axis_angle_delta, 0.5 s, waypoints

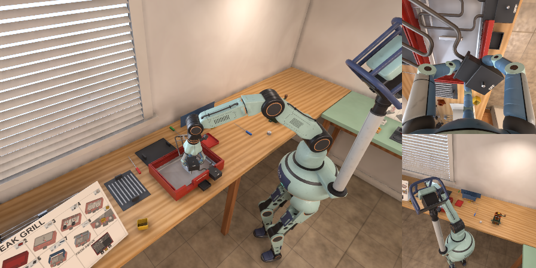R 635 -17 181, 2 -9 -100, -12 99 -9, 51, tips 0 -26 145, 34 17 146, -33 16 146. Base. Camera 747 867 1103, -13 -76 -64, -99 14 4

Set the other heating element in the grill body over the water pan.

position: 1.5 6.5 -6.6; rotation: 0.00 -0.01 1.00 27.1; gripper: 3.5; thumb: 0.0 0.9 -0.3; index: -4.8 -1.1 -2.6; middle: 4.7 -1.1 -2.6
base: 0.0 0.0 0.0
